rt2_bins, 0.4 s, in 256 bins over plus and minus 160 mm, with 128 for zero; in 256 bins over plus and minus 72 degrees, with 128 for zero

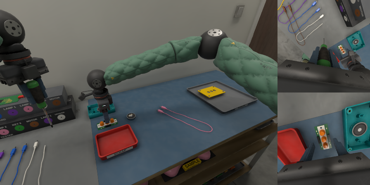R 794 101 52, 0 0 -100, 99 -15 0, 62. L 762 314 266, 0 0 -100, 55 -84 0, 29. Base. Camera 267 210 487, 74 -44 -51, -53 -85 -4

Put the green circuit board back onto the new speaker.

0 128 128 116 128 128 128 112 128 128 128 128 128 128 231 128 128 128
